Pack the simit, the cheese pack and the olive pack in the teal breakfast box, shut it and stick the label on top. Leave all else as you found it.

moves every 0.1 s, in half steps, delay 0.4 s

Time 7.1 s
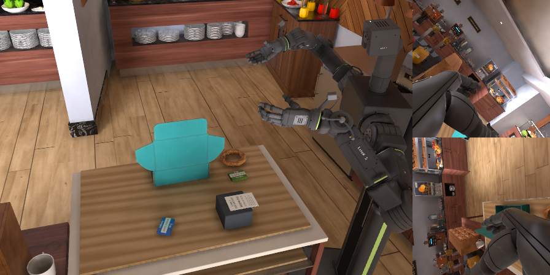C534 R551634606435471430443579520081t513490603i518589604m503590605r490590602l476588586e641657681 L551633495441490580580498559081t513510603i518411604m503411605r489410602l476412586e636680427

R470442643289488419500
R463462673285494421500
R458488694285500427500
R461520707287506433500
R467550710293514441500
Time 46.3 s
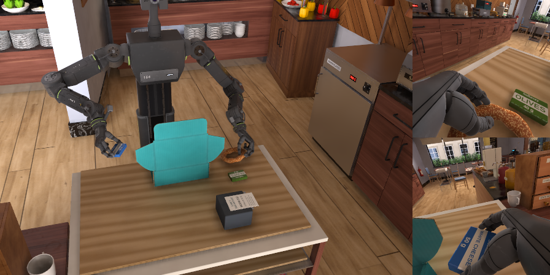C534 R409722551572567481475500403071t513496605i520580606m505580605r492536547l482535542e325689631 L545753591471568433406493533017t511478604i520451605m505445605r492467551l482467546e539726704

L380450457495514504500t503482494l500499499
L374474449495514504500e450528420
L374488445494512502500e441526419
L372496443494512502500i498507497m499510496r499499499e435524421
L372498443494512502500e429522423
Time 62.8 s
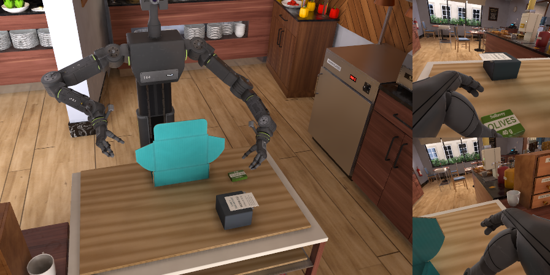C534 R409721552572567481474500403077t513490604i518589604m504571604r492533555l482533550e325688631 L548748567434569472467507594070t513502605i520420606m506420606r492466555l482467550e546708671

hold
L496506501
L486520498500500497500
L478534494502500496500
L471544492502500493500
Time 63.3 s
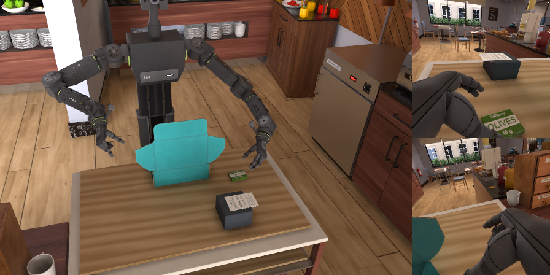C534 R409721552572567481474500403060t513490603i513589604m505537563r492533555l482533550e325688631 L548748567434569472467507594070t513502605i520420606m506420606r492466555l482467550e546708671

L467548490502500493500
L466550488502498493500
L467548490502498493500
L470544490
L475534494501500494500
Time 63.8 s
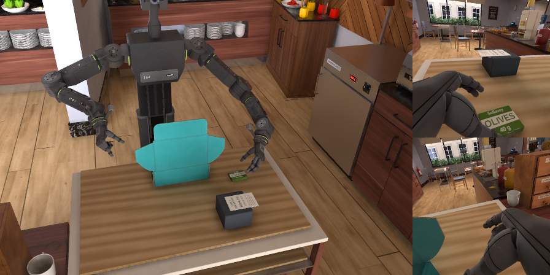C534 R409721552572567481474500403061t513490603i513589604m505537562r492533555l482533550e325688631 L545752566435571472467507594070t513502605i520420606m506420606r492466555l482467550e544710670

hold
hold
hold
hold
hold
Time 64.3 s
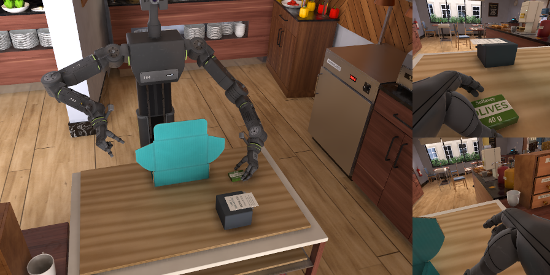C534 R409721552572567481474500403061t513490603i513589604m505537562r492533555l482533550e325688631 L539762563438574473467507594070t513502605i520420606m506420606r492466555l482467550e539714666

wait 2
Lm500501500
Lt499497500i500504500m500504500
hold
Lt499496500i500504500m500505500
Li500504500m500505500
Lt499495500m500505500
Li500504500m500505500
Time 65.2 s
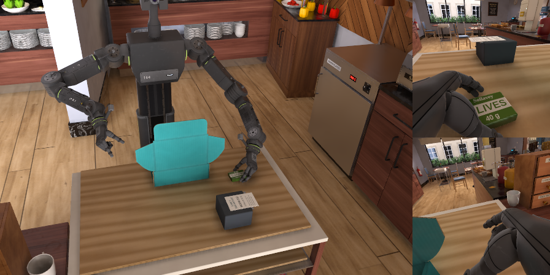C534 R409721552572567481474500403061t513490603i513589604m505537562r492533555l482533550e325688631 L538763563439575473467507594069t513502605i520420606m506421606r492466555l482467550e538714666

Lt499495500i500504500m500505500
Lt499495500i500504500m500505500
Lt499495500i500504500m500500499
Lt499495500i500504500
Lt499495500i500504500
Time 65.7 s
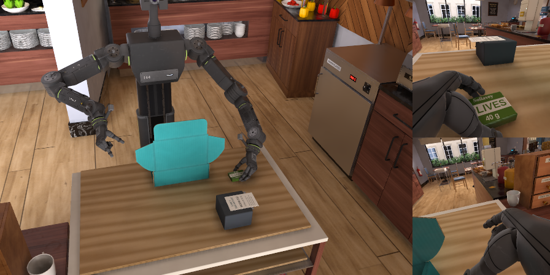C534 R409721552572567481474500403061t513490603i513589604m505537562r492533555l482533550e325688631 L538763563439575473467507594059t513499605i520427606m506429606r492466555l482467550e538714666

Lt499495500i500499500
Lt499499500i500500499
Lt499494500i500503499m500503500l500500499
Lt500488500i500507500m499506500r500500498l500500498
Lt500483499i499508500m499507499l501500498
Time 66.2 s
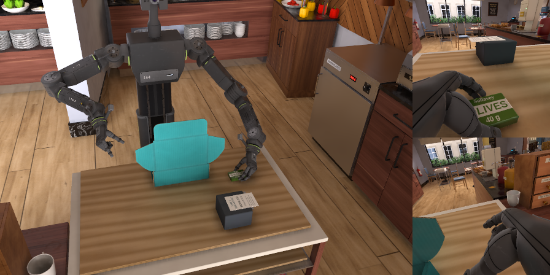C534 R409721552572567481474500403061t513490603i513589604m505537562r492533555l482533550e325688631 L538763563439574473467507594052t514494605i520431605m506430605r492466555l482467550e538714666

L500480503r500500497l501500498
L498454504i499510499m500507499l501499498
L487424510500500503500t501485498r500500498
R501498504 L471408522r500500498l500500498
L446406541500502503500r500500498l500500498
L420410560498504504500e557460570
L398418571499504506500r500500498l500500498
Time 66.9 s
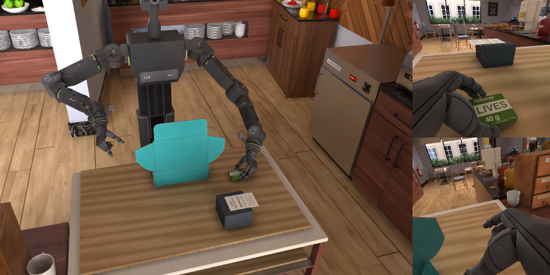C534 R409721552572567481474500403061t513490603i513589604m505537562r492533555l482533550e325688631 L538759563439575473467507594048t513492605i520432606m505432605r492466552l483467547e540713667

L385424574499506506500
L374432562498506507500
L364442549499506508500r500499498l500499499
L356454525499506508500
L351468505499506506500
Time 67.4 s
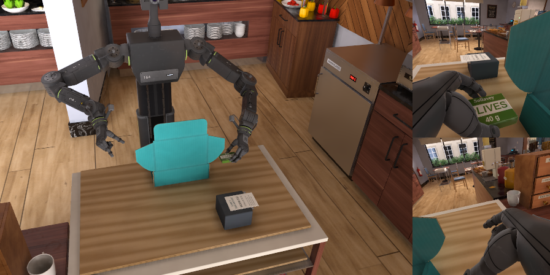C534 R409721552572567481474500403061t513490603i513589604m505537562r492533555l482533550e325688631 L525742572438574473468507594048t513492604i520432606m506432605r492466550l482466544e551706679

L350482483499506506500
L352494469499506506500
L353500461498506507500
L356502458
L375502464498504504500e422536429
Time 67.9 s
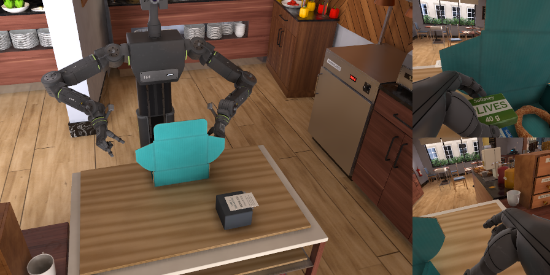C534 R409721552572567481474500403061t513490603i513589604m505537562r492533555l482533550e325688631 L498732578434571475471507595048t513492604i520432606m506432605r492465548l482466543e551706682

L400502470t502484499r500499499l500499500e434524442
L434500482e457512462
L466498491498500501500
hold
hold
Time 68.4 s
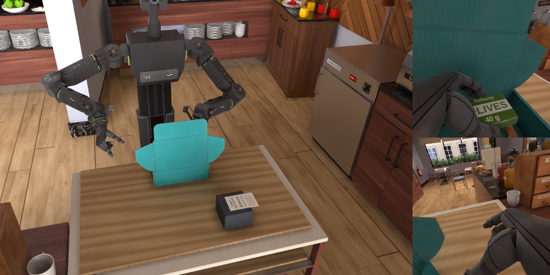C534 R409721552572567481474500403061t513490603i513589604m505537562r492533555l482533550e325688631 L470733571431569477474506596048t513492604i520432606m506432605r492465548l482465543e536717667

hold
hold
hold
hold
L502500503
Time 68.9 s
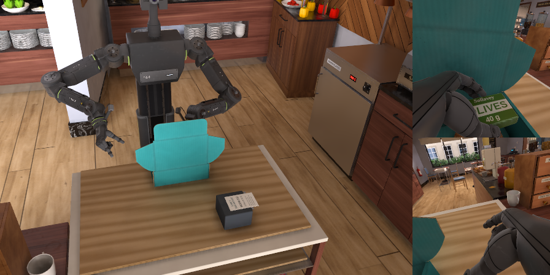C534 R409721552572567481474500403061t513490603i513589604m505537562r492533555l482533550e325688631 L463733569431568477474507596048t513492605i520432606m506432605r492465547l482465543e531718663

L505500504
L506500505
hold
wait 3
L501498502
hold
